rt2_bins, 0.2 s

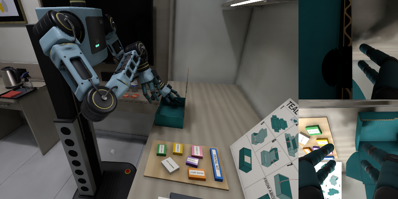R 381 -85 1052, 37 -5 -93, 15 99 0, 50, tips 18 -33 131, 19 33 131, -19 33 131, -19 -33 131. L 512 170 888, 75 -12 -66, 15 99 -1, 40, tips 19 28 131, 19 -28 131, -19 -28 131, -19 28 131. Base. Camera 420 -767 1389, -9 88 -46, 100 8 -2

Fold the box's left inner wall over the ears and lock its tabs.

0 128 128 128 128 128 128 141 128 128 128 128 128 128 128 128 128 128 128 128 123 129 147 130 140 127 165 128 128 128 128 128 128 128 128 128 128 128 128 128 128 128
